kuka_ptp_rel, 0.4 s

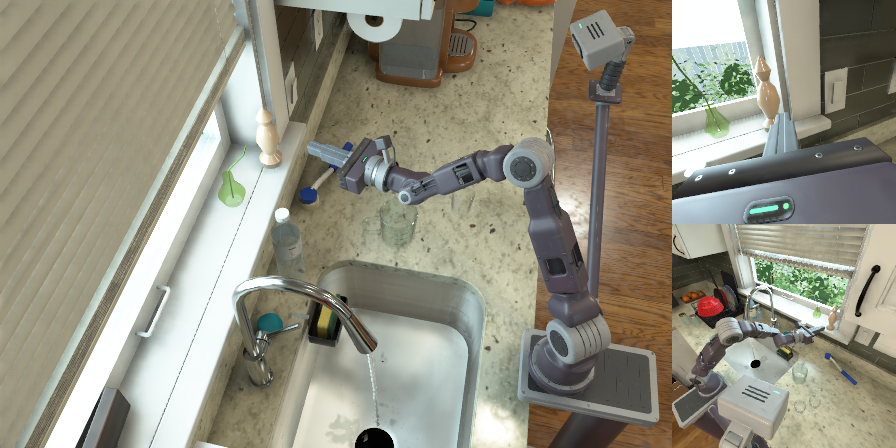R joints 53 37 40 105 3 -40 -30, 679 -296 273, 94 -33 -10, -32 -94 9, 0. Camera 372 629 1288, 17 -58 -80, -97 -23 -4

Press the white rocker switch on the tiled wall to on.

PTP_REL {A1 -3.46, A2 6.73, A3 -8.06, A4 -19.15, A5 5.96, A6 9.11, A7 -0.86}
